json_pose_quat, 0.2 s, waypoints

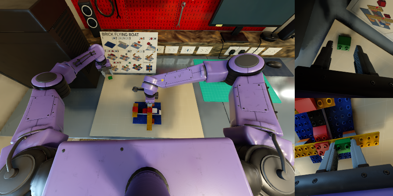R 384 -24 85, 0 0 -100, 100 -6 0, 30. L 652 300 61, 0 0 -100, 32 -95 0, 48. Base. Head -1 63. Camera 113 -1 684, 45 -1 -89, -2 -100 0
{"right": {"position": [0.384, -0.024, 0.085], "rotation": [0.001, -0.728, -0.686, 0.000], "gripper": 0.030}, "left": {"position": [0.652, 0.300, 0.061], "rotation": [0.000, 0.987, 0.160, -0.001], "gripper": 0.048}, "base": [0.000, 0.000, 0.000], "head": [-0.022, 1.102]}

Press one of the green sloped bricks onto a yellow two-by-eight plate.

{"right": {"position": [0.383, -0.025, 0.072], "rotation": [0.002, -0.728, -0.686, 0.000], "gripper": 0.000}, "left": {"position": [0.652, 0.300, 0.060]}, "head": [-0.022, 1.100]}
